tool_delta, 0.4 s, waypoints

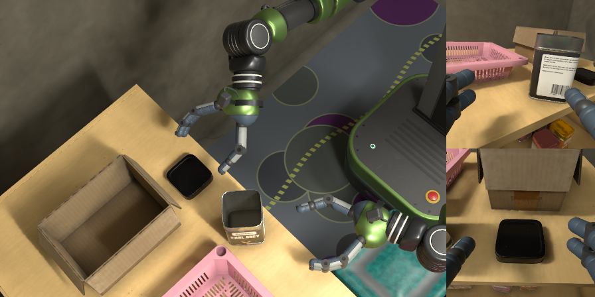R -164 1198 551, -66 43 -61, -71 -11 69, 97, tips 0 -57 146, 12 57 147, -12 57 147. L 40 1212 366, -99 0 -17, -17 0 99, 93, tips 0 56 145, 12 -55 147, -12 -55 147. Camera 2421, -9 91 41, 99 10 0

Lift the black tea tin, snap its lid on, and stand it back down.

R484499539500500500501i500500500m500500500 L493549563496501500501t500501500i500500500m500500500
